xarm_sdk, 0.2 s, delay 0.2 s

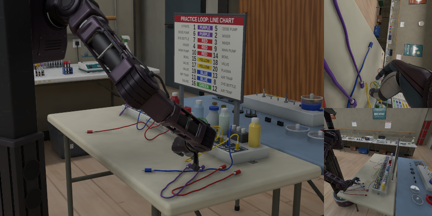R 311 -387 57, 77 9 -63, -3 99 11, 14, tips 13 21 104, 13 58 105, 5 36 62, -8 34 55, -18 33 50. Base. Camera -898 -993 526, 84 49 -22, 50 -87 0
arm.set_servo_cartesian([311.3, -386.8, 56.6, 169.7, 50.3, 173.6])
arm.set_gripper_position(143)
arm.move_thumb(12.7, 20.8, 104.5)
arm.move_index(12.9, 57.9, 105.2)
arm.move_middle(5.2, 36.1, 61.8)
arm.move_ring(-8.2, 33.7, 55.2)
arm.move_little(-18.1, 32.9, 50.0)
base.move(0.0, 0.0, 0.0)

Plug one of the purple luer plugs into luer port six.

arm.set_servo_cartesian([310.6, -382.4, 41.0, 171.7, 49.0, 177.4])
arm.set_gripper_position(144)
arm.move_thumb(12.6, 20.7, 104.2)
arm.move_index(13.0, 57.9, 105.2)
arm.move_middle(5.2, 36.1, 61.9)
arm.move_ring(-8.3, 34.0, 54.5)
arm.move_little(-17.4, 32.7, 49.3)
